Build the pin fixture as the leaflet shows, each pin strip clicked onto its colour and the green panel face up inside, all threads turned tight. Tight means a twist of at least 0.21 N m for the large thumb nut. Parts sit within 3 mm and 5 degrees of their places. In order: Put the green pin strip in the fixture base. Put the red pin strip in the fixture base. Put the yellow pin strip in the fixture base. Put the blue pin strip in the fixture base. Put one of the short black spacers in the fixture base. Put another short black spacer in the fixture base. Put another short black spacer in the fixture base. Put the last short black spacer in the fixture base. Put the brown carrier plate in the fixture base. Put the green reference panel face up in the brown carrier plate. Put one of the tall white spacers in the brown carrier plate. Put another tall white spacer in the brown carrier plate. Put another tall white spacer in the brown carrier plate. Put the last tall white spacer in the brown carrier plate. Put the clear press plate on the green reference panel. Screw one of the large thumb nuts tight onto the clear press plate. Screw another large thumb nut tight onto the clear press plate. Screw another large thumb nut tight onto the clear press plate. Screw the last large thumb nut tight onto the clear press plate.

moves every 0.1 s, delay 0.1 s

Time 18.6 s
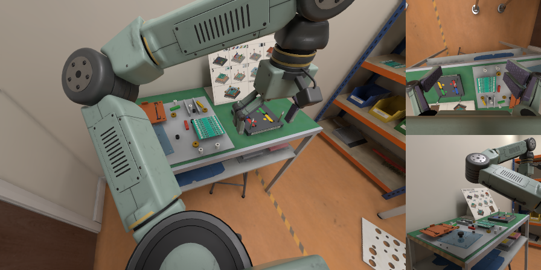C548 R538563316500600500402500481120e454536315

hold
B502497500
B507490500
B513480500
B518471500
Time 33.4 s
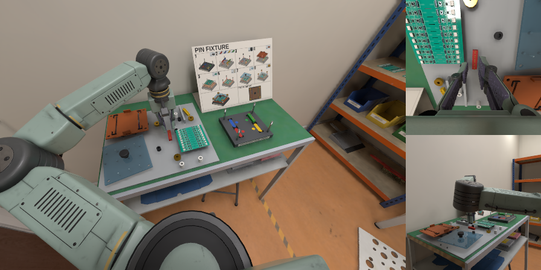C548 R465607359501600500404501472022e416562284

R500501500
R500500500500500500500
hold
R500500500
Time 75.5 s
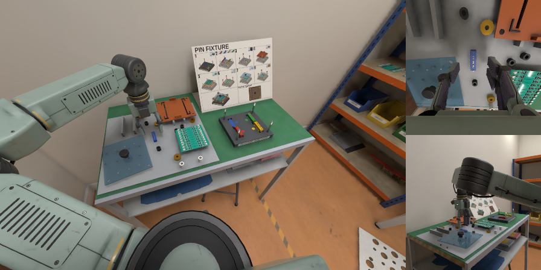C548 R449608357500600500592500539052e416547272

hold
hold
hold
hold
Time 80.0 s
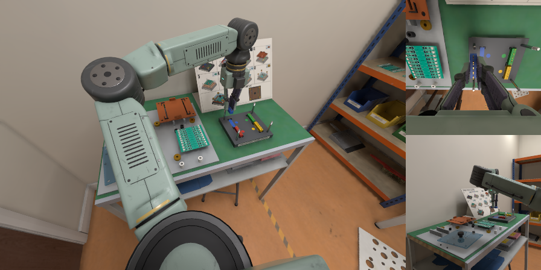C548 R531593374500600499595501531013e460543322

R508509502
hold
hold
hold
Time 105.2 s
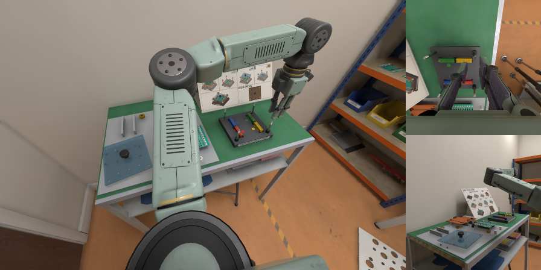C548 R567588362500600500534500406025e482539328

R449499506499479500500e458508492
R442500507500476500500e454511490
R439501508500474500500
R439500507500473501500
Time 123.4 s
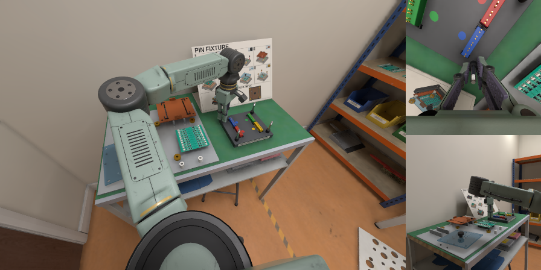C548 R525613382500600500437500422018e456553324

R500476500
R500463500
R500457500
R499457500500499500500
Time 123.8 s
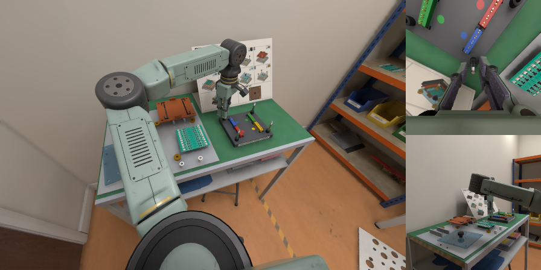C548 R525602382500600500437500422025e457547323

R496463500500497500500
R487476500500493500500
R476487500500488500500
R463496500499480500500
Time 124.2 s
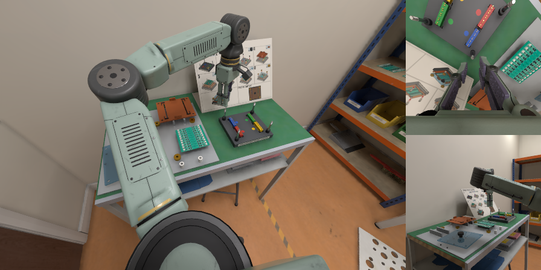C548 R522589382500600501443500418025e456542320

R453500500499474500500
R444502500500470500500
R440505500500468500500
R440513500500468500500
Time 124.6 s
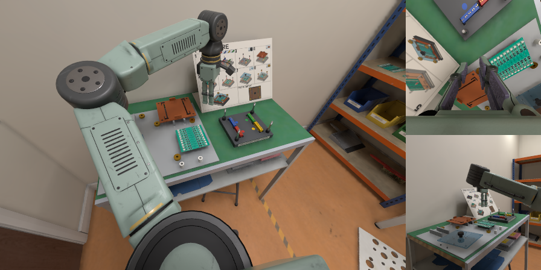C548 R502589382500600500477500403025e444541311

R443522500500469500500
R449529499500472501500
R456531500500476501500
R470525500500484500500e488506490
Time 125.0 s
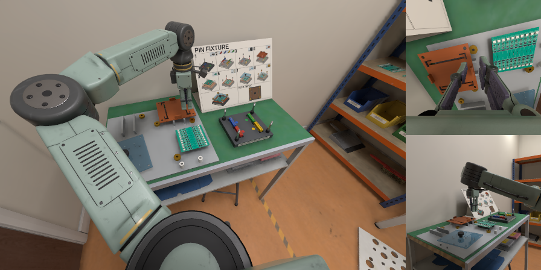C548 R479598382500600500519500402025e434544302

R482516500500491500500
R493507500500496500500
hold
R500500500
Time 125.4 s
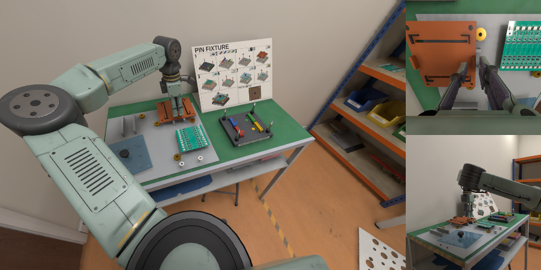C548 R473604382500600500531500405025e432545301

hold
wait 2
R500503500
R500506500
R500512500
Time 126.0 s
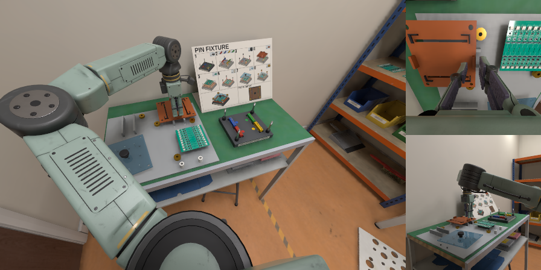C548 R473605382500600500531500405025e432546301

R500515500
R500513500
R500509500
hold
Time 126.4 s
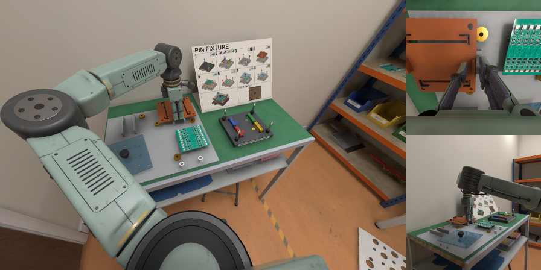C548 R473610382500600500531500405025e431548301

hold
hold
R500500500500500500475
hold
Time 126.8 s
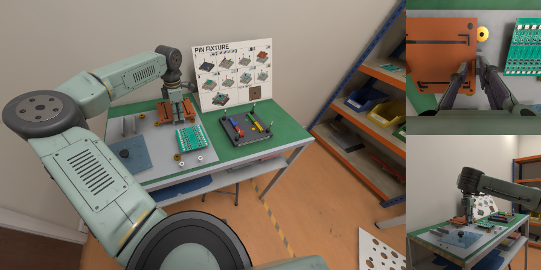C548 R473611382500600500531500405024e431548301

hold
hold
hold
hold
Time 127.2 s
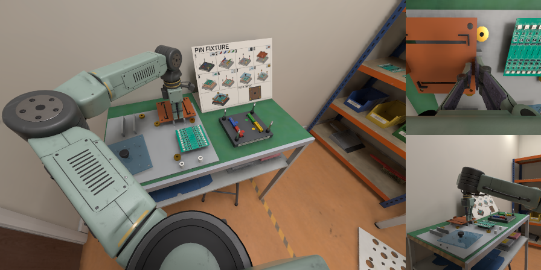C548 R473611382500600500531500405006e431548301

hold
hold
R500499500
R501494500
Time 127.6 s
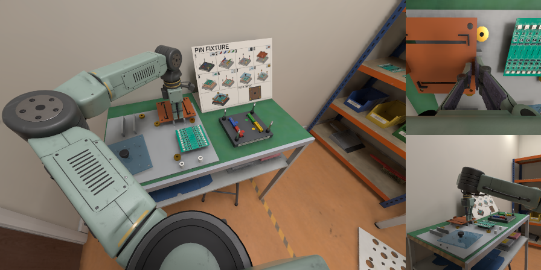C548 R473611382500600500531500405006e431548301

R501486498
R505473492
R510460485e498491493
R519453475e497489490
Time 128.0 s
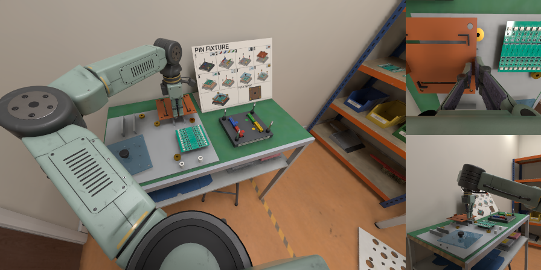C548 R475601378500600500531500405006e431545299

R526453467
R535457460e501480487
R541465459e502491495
R545479462e504495501
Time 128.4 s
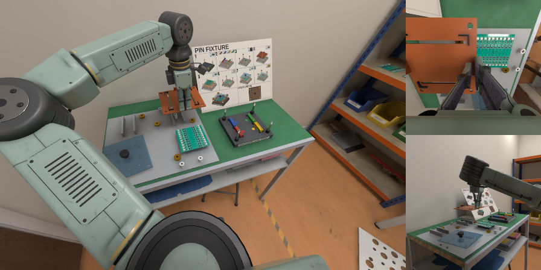C548 R488583364500600501531501405006e431538295

R547490467
R550497472e512498515
R552499477e516505524
R554500483e523502527
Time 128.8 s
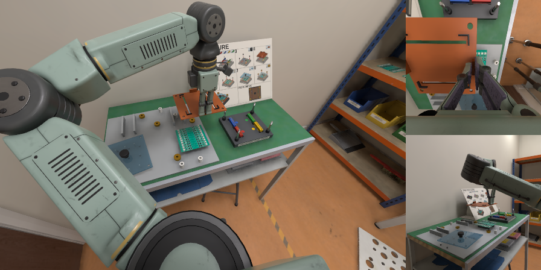C548 R508581352500600500531500405006e435538300

R555500489e529496527
R556500495e535504534
R558502500e540506536
R558509506e543504533
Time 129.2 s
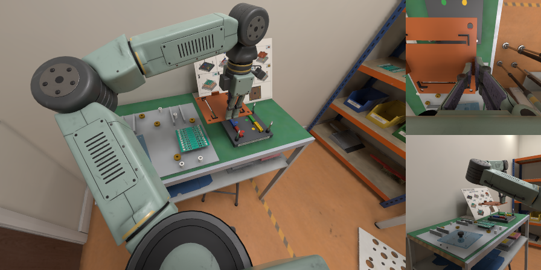C548 R531581349500600499531500405006e450538314

R556516510
R547524511
R537528511
R524524508
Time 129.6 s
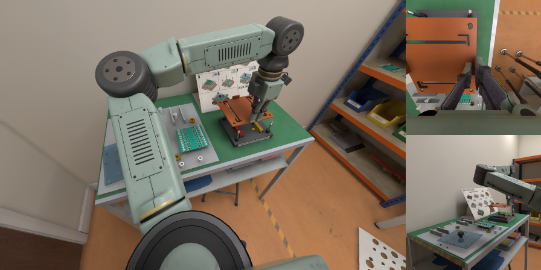C548 R551590353499600499531499405006e466541324

R513515505
R504506502
hold
R499500500
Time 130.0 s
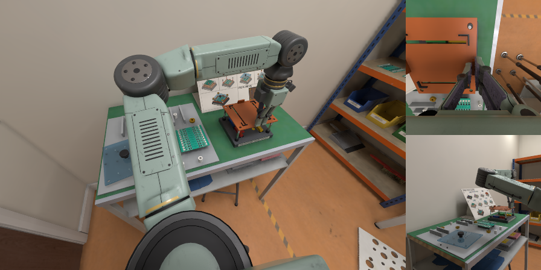C548 R554595354500600500531500405006e469543326

hold
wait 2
R500500501
R499501502501501500500
R499501502
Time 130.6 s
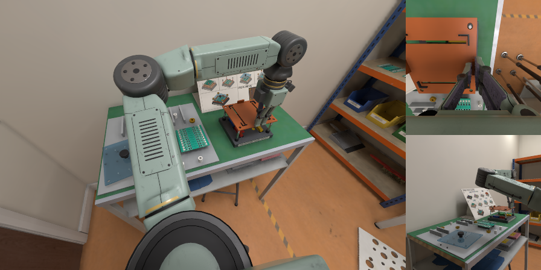C548 R554595355500600500531500405006e468543326

hold
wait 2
R501500499
R501502499
R501505499
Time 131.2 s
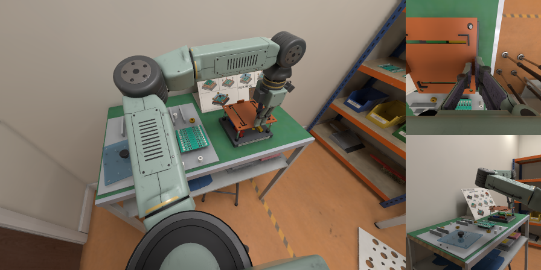C548 R554596355500600500530500405006e468543326

R500507500
R500507500
R500505500500500500500
hold
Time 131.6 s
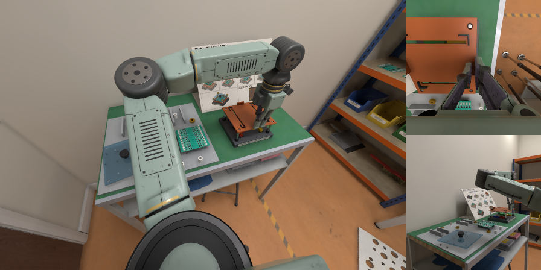C548 R554598355500600500530500405006e468544326

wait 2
R500501500
R500504500
R500506500
R500506500500499500500
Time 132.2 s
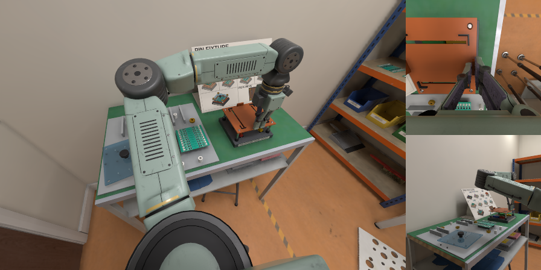C548 R554600355500600500530500405006e468545327

R500506500
R500506500
hold
hold
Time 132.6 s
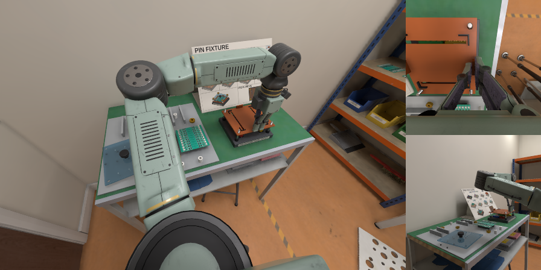C548 R554602355500600500531499405006e468546327

R500499500
hold
R500500500
R500504500
R500509500
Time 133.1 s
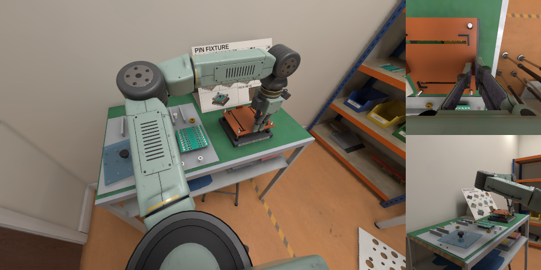C548 R554603355500600500531500405006e468546327

R500512500
R500512499
R500510499
R500507500
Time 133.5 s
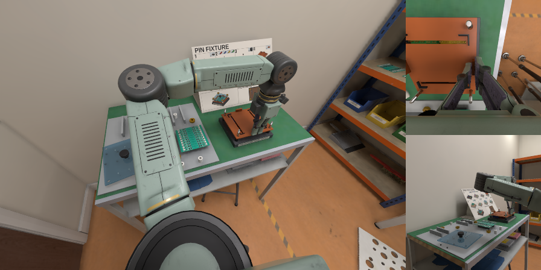C548 R554608354500600500531500405006e467548328

R500503501501501500500
R500501500
hold
R500500500
R500500500500500500540
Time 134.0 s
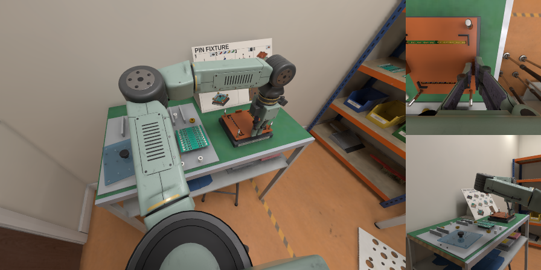C548 R554609355500600500530500405006e467549328

R500500500500500500540
R500499500500500500540
R500499500500500500540
R500497500500500500540
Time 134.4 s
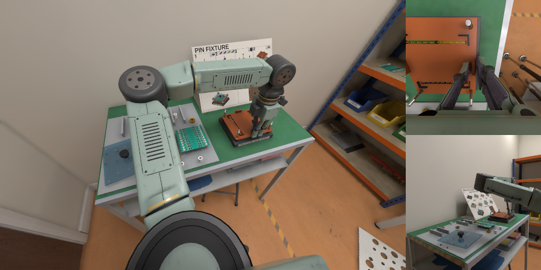C548 R554609355500600500531500405025e467549328

R500488500500500500540
R499476500500501500540
R496465500500503500540
R491462500500506500540
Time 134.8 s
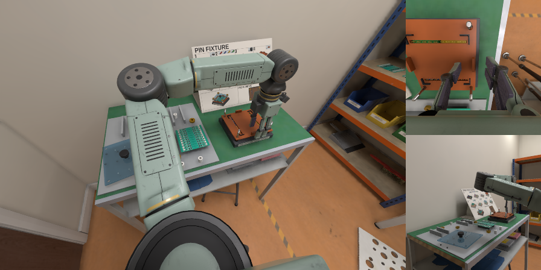C548 R554602355500600500530500404060e467545327

R481468500500513501540
R469479499500521501540
R457490498500530500538
R448497498500536500500
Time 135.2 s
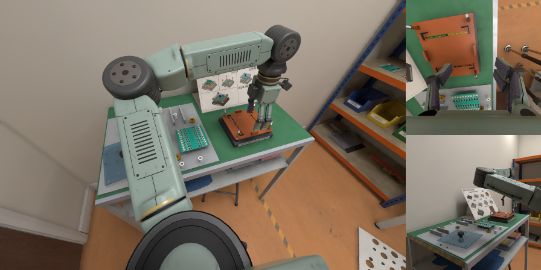C548 R544590354500600500508500400096e458544322

R441500498500540500500
R440501498500542501500e456514474
R440501498500542501500e459507469
R439503498499542501500e460500463
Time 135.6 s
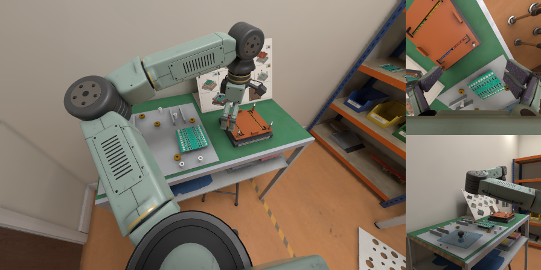C548 R521590353500600501452501412120e440550311

R442509498499540501500e464504464
R445517498500539501500e468505464
R456527498500532501500e473514471
R466534499500524501500e479522480
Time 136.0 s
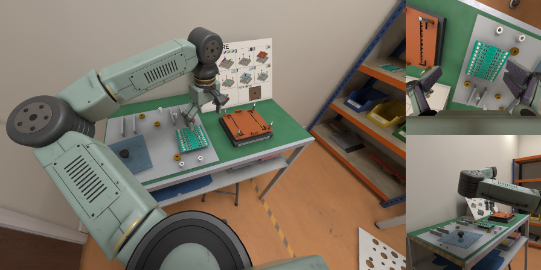C548 R498595352500600500413500451120e426553297

R479538499500515501500e486524489
R489534500500508500500e492519494
R496525500500503500500
R499516500
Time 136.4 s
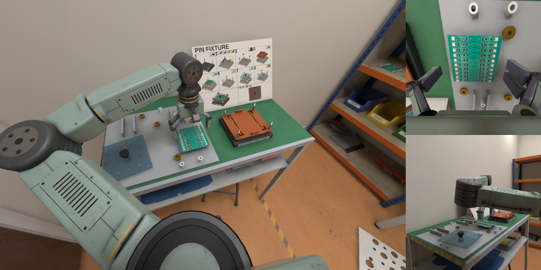C548 R490609352500600500405500469120e422561293

hold
R500502500
hold
hold
R500502501
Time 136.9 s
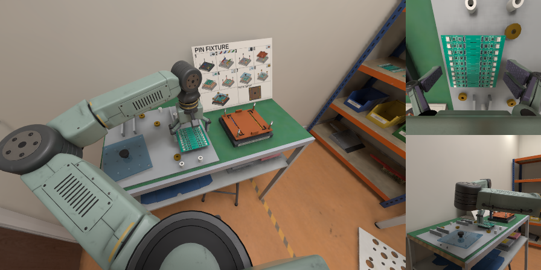C548 R490612352500600500405500469120e421562293

R500505501
R500510500
R500512500
R500511500
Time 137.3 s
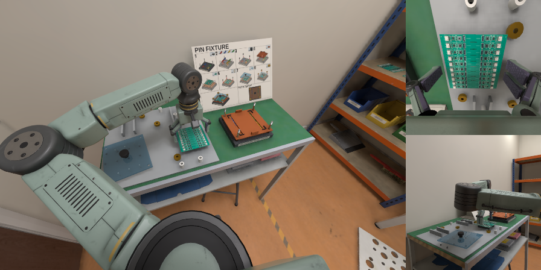C548 R490614352500600500405500469120e421563293

R500507500
R500504500
hold
hold
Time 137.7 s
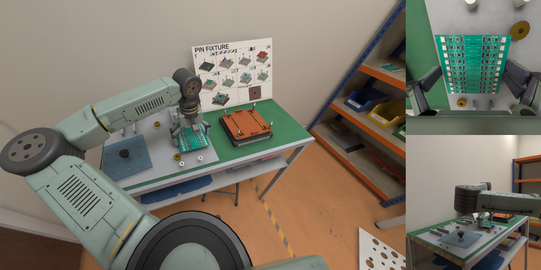C548 R490617352500600500405500469120e421564293

hold
R500499500500500500492
hold
R500500500
hold
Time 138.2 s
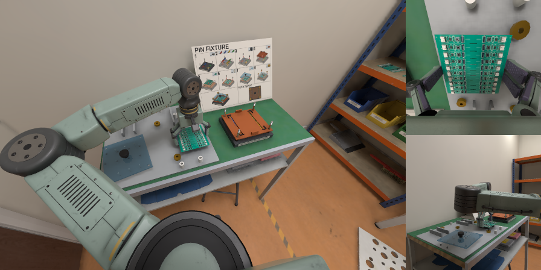C548 R489617352500600500405500469116e421564293

R501497500
R501490500500500500495
R505478502
R512465504
